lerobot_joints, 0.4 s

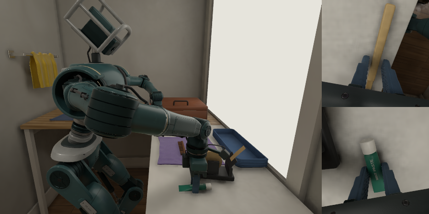R joints 96 59 -116 107 -92 69 -131, 430 -291 13, 0 1 -100, -4 -100 -1, 24. L joints 76 68 -99 137 -109 79 -15, 292 235 12, 0 -1 -100, -100 -6 0, 24. Torso joints 341. Base. Camera 315 -799 415, 0 97 -24, 100 0 0
{"right_j1.pos": 96.4, "right_j2.pos": 58.9, "right_j3.pos": -115.9, "right_j4.pos": 106.5, "right_j5.pos": -92.3, "right_j6.pos": 69.3, "right_j7.pos": -130.6, "right_grip.pos": 22, "left_j1.pos": 76.5, "left_j2.pos": 68.0, "left_j3.pos": -98.9, "left_j4.pos": 137.3, "left_j5.pos": -109.5, "left_j6.pos": 79.0, "left_j7.pos": -15.3, "left_grip.pos": 21, "t1.pos": 341.1, "forward.pos": 0.0, "left.pos": 0.0, "turn_left.pos": 0.0}

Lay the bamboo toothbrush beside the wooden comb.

{"right_j1.pos": 96.4, "right_j2.pos": 58.9, "right_j3.pos": -115.9, "right_j4.pos": 106.5, "right_j5.pos": -92.3, "right_j6.pos": 69.2, "right_j7.pos": -130.6, "right_grip.pos": 18, "left_j1.pos": 76.5, "left_j2.pos": 68.0, "left_j3.pos": -98.9, "left_j4.pos": 137.3, "left_j5.pos": -109.4, "left_j6.pos": 79.0, "left_j7.pos": -15.2, "left_grip.pos": 14, "t1.pos": 341.1, "forward.pos": -0.1, "left.pos": -0.2, "turn_left.pos": 0.0}
